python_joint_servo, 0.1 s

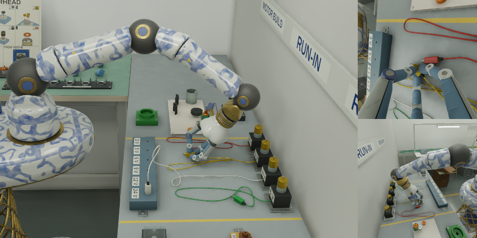R joints 4 66 -39 64 37 96 -7, 501 -148 20, -45 32 -83, 68 -49 -55, 9, tips 0 -10 145, 12 5 145, -13 6 145. Torso joints 506. Base. Camera 87 -1161 734, 30 82 -48, 95 -32 4
arm.servo_j([0.062, 1.158, -0.679, 1.116, 0.639, 1.668, -0.117])
arm.gripper.move(0.009)
arm.move_thumb(0.000, -0.010, 0.145)
arm.move_index(0.012, 0.005, 0.145)
arm.move_middle(-0.013, 0.006, 0.145)
torso.move(0.506)
base.move(0.000, 0.000, 0.000)

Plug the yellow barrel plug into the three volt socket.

arm.servo_j([0.056, 1.135, -0.685, 1.130, 0.635, 1.671, -0.109])
arm.gripper.move(0.000)
arm.move_thumb(0.000, -0.006, 0.142)
arm.move_index(0.003, 0.001, 0.140)
arm.move_middle(-0.004, 0.002, 0.140)
